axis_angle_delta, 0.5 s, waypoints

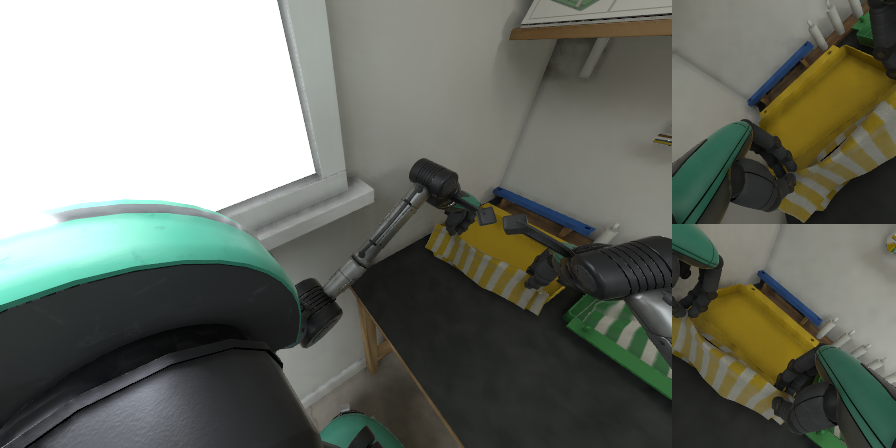R 539 50 94, 0 15 -99, 100 5 1, 0, tips 16 42 123, 23 56 125, 6 56 125, -10 44 56, -22 42 51. L 577 224 93, 4 8 -100, -98 21 -2, 0, tips 16 -41 122, 24 -54 124, 6 -55 123, -10 -43 56, -22 -42 51. Base. Head 50 35. Camera 135 68 513, 41 63 -66, 75 -64 -14

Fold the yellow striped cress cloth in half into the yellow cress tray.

right position: 4.3 0.0 -1.1; rotation: 0.59 -0.80 0.02 0.2; thumb: 0.1 1.1 -0.4; index: -0.1 -0.6 -0.2; middle: 0.0 -0.6 -0.2; ring: 0.0 0.0 0.0; little: 0.0 0.0 0.1
left position: 4.2 -0.3 -1.2; rotation: 0.34 -0.94 -0.02 0.2; gripper: 0.0; thumb: 0.0 -0.7 -0.2; index: -0.1 0.4 -0.2; middle: 0.0 0.3 -0.1; ring: 0.0 0.1 0.0; little: 0.1 0.1 0.1
base: 0.0 0.0 0.0
